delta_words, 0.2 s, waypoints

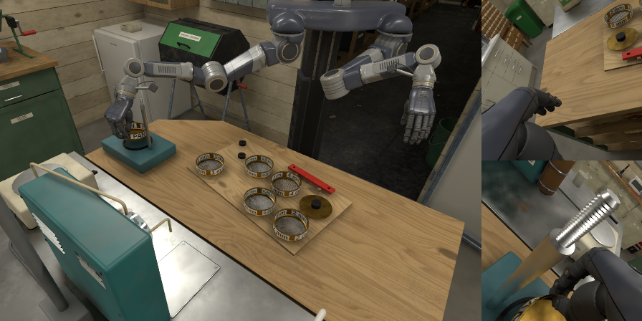R -399 604 927, 0 100 0, -45 0 -89, 0, tips 14 40 123, 23 48 125, 7 52 125, -10 43 56, -22 42 51. L 560 524 869, 0 100 0, 27 0 96, 96, tips 15 12 123, 21 -106 124, 4 -106 125, -13 -107 122, -28 -104 102. Base. Camera 1593, 1 61 79, 100 -2 0

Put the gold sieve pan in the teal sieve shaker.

R right 1 near 1 tipaway 0 open 1t505534481i495483491m498486493r500499500l501499501 L right 0 B500500500
